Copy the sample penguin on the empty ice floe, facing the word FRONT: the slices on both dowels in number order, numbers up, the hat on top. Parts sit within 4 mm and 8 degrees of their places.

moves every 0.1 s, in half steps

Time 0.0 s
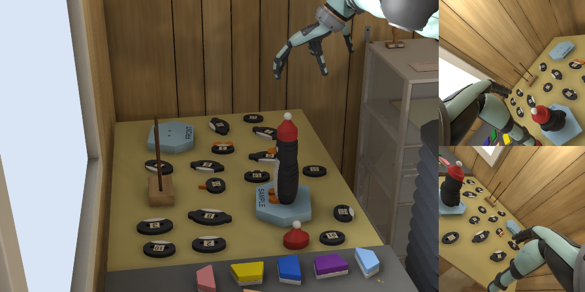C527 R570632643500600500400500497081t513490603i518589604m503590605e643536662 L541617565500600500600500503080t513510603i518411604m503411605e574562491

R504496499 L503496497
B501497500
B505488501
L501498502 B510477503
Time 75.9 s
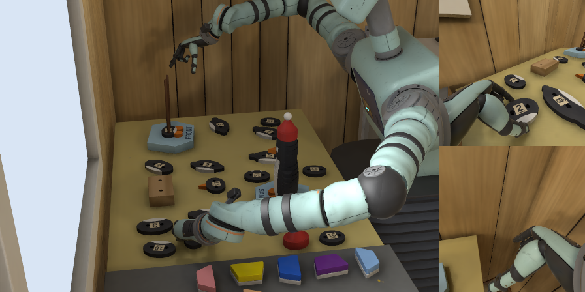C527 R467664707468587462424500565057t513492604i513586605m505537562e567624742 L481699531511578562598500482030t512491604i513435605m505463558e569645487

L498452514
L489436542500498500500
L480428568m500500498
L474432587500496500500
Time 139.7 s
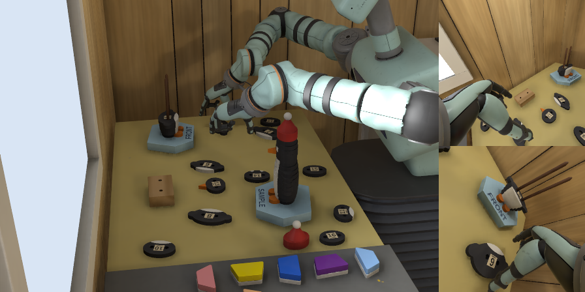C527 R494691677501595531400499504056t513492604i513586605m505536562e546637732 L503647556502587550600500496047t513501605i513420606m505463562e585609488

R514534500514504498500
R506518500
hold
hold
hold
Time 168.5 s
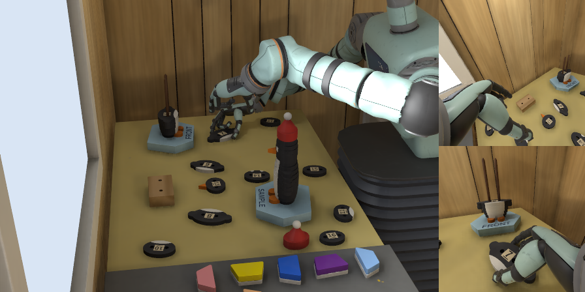C527 R498699662463567435413500549040t513504605i513576605m505537562e586675732 L503634556502587550600500495047t513501605i513420606m505463562e584605487

Rt500514499i500492501m500500497
Ri500488500
Rm500500497
hold
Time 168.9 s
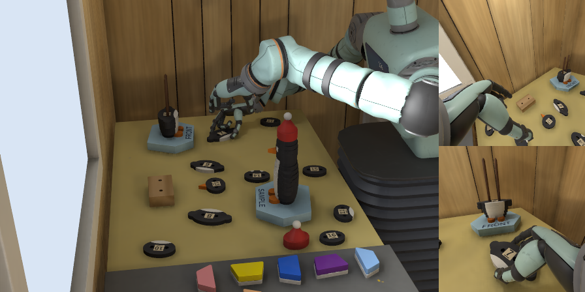C527 R498699662463567435413500549035t513508604i513576606m505537559e586675732 L503634556502587550600500495047t513501605i513420606m505463562e584605487

R502494502m500500497
R500472502e484482510
R494444500500496500500
R482414498500486500500m500500498
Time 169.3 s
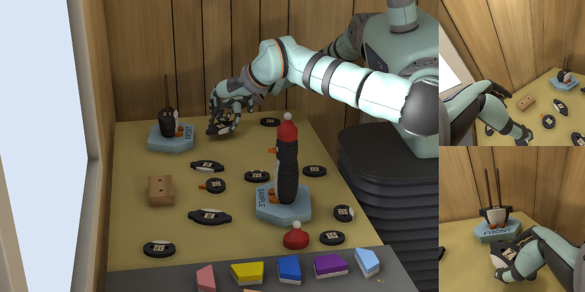C527 R497691662465567435412500547035t513509604i513576606m505537556e584672734 L503634556502587550600500495047t513501605i513420606m505463562e584605487

R468396497500474500500
R456388497500466500500
R450388497500462500500m500500498
R450396497498462500500
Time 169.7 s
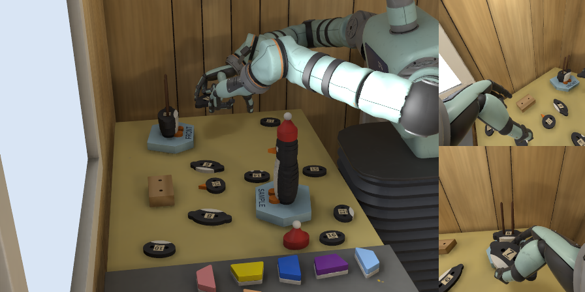C527 R487668661483568428403500523035t513509604i513576606m506537554e570649740 L503634556502587550600500495047t513501605i513420606m505463562e584605487

R450406499498464500500
R448412499498466500500
R442414499498468500500
R428414496500464502500
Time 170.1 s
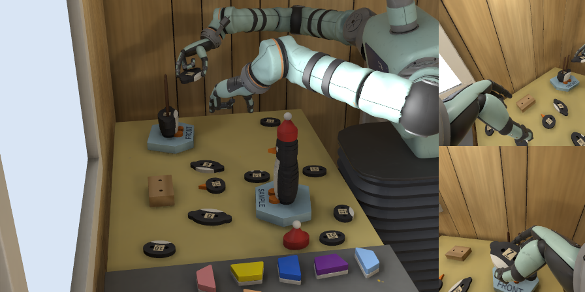C527 R475650661502567426400501498035t513509604i513576606m506537553e559637737 L503634556502587550600500495047t513501605i513420606m505463562e584605487

R418418492500462502500
R414434488498464500500
R414454488498470500500
R420480488500478502500
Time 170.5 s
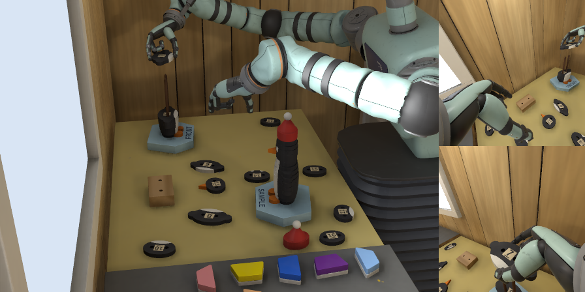C527 R456638659522566428404501472035t513509604i513576606m506537553e538635719 L503634556502587550600500495047t513501605i513420606m505463562e584605487

R432500488502484502500
R460512491502490502500
R488518494502496502500
R500512500
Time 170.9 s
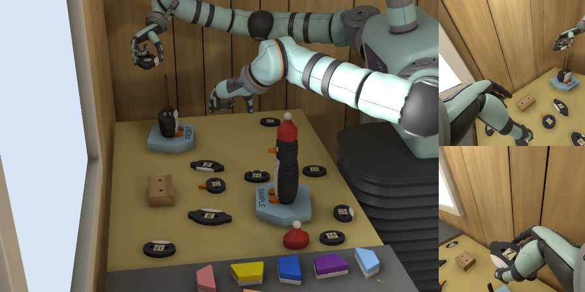C527 R448640658526567431407500464035t513509604i513576606m506537553e529631704 L503634556502587550600500495047t513501605i513420606m505463562e584605487

R502504502
hold
R504498500500500500500
hold
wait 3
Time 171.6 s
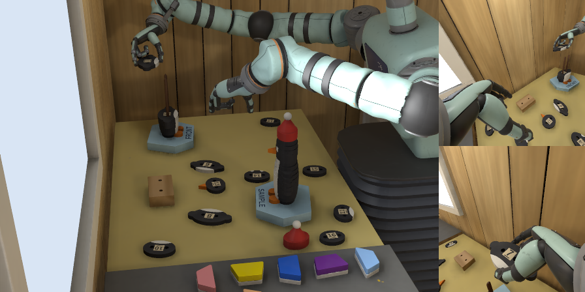C527 R448641658526567431406500465035t513509604i513576606m506537553e529632704 L503634556502587550600500495047t513501605i513420606m505463562e584605487

hold
hold
R516506500500498500500
R532514501500496500500
R544520503500496500500
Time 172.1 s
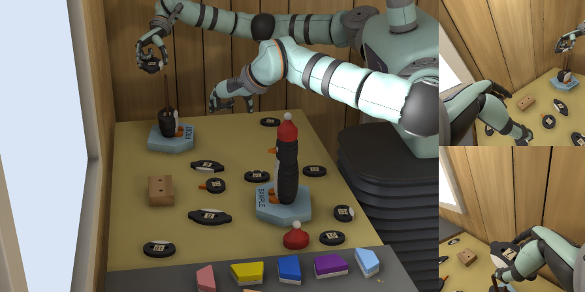C527 R453643658527567431407500463035t513509604i513576606m506537553e531634708 L503634556502586550600500495047t513501605i513420606m505463562e584605487

R550524503500494500500
R540522501
R522518500
R510516500
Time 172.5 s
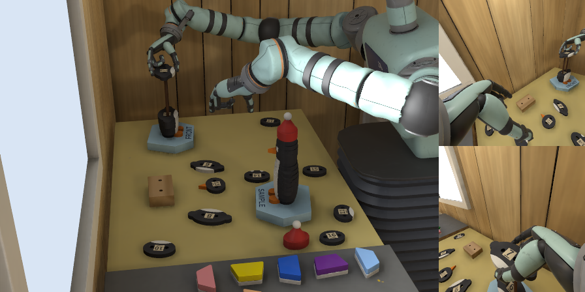C527 R459649658529567432408500461035t513509604i513576606m506537553e536640715 L503634556502587550600500495047t513501605i513420606m505463562e584605487

R504518500
R504526498
R504536498
R504552498500502500500
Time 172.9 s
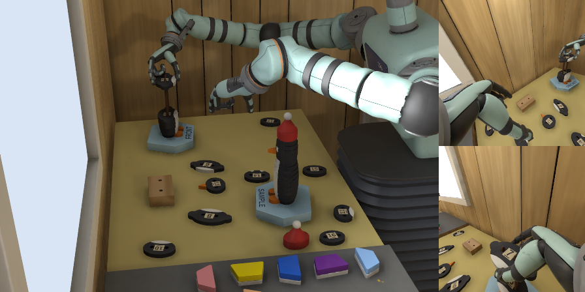C527 R459656657529567432408500461035t513509604i513576606m506537553e537644715 L503634556502587550600500495047t513501605i513420606m505463562e584605487

R504564496
R504570496500504500500
R504568496
R504558498500504500500
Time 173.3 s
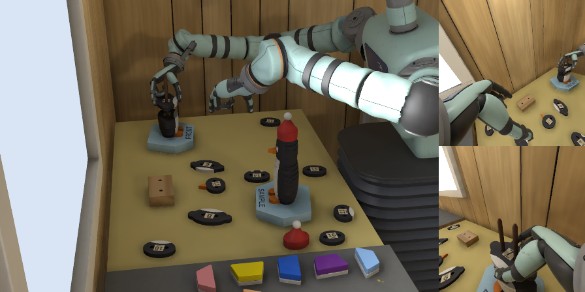C527 R460672656527567431407500463035t513509604i513576606m506537553e540652714 L503634556502587550600500495047t513501605i513420606m505463562e584605487

R504544498
R504530498
R504518498
R502506500
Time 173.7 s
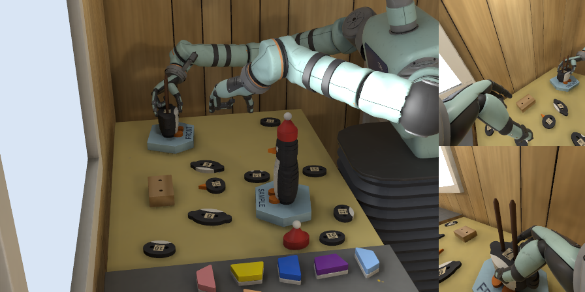C527 R460678656527567430407500464035t513509604i513576606m506537553e541656713 L503634556502587550600500495047t513501605i513420606m505463562e584605487

hold
hold
Rt500507500i500492501m500501499 L498510500494510500500t500504500i500496500
R502500500t500502500i500497500m500501500 L494526500486522502500t500506499i500495499
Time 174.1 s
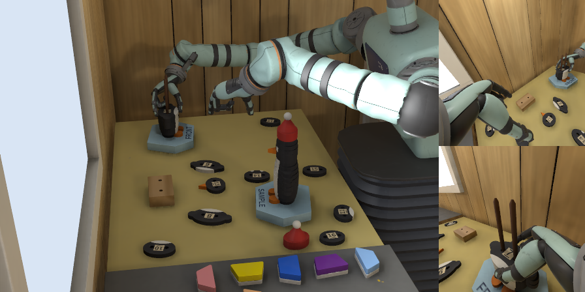C527 R460678656527567431407500464036t513508604i513577606m506538553e541656713 L503636556505588547599500490051t513504605i513417606m505463562e583605487

Rt500499500i500501500m500499500 L488542502480532504500
R502498500t500499500i500501500m500499501 L484554502474542505500
R502494504t500498500i500502500 L486562502472548509500t500501500
R500488508t500498500i500502500 L486566500470550511500
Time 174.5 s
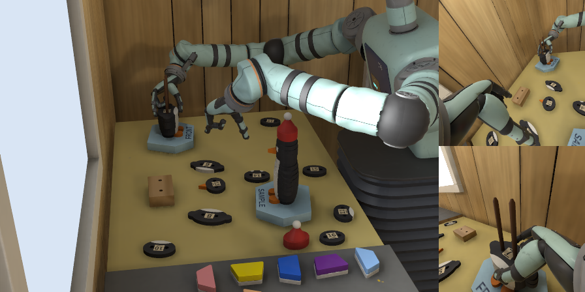C527 R460678657527567431407500464039t514506604i513579606m506537554e541656713 L499649556512596526591500458054t513507604i513418606m505463562e575611489

R496480520t500493500i500505500m500500501 L488564500470550515500
R489470534t499488500i500507499m500500505 L488564502474550517500i500496499
R485462546 L488564500476550521500
R483456554i500501500m500500505 L488566498475550523500
